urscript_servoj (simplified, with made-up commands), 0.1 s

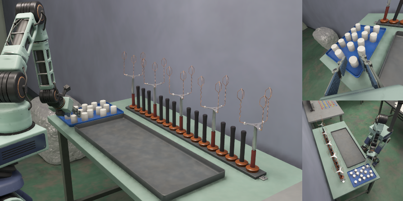R joints -40 48 -6 133 2 -53 5, 486 300 57, 68 42 -60, 52 -85 0, 44. Torso joints 302. Base. Camera -505 -1156 696, 70 64 -32, 67 -74 -2
servoj([-0.6986, 0.8345, -0.0974, 2.3144, 0.0293, -0.9306, 0.0885])
rq_move(173)
set_torso([0.302])
set_base([0.000, 0.000, 0.0000])

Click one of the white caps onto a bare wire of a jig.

servoj([-0.6967, 0.8676, -0.0944, 2.3008, 0.0316, -0.9501, 0.0892])
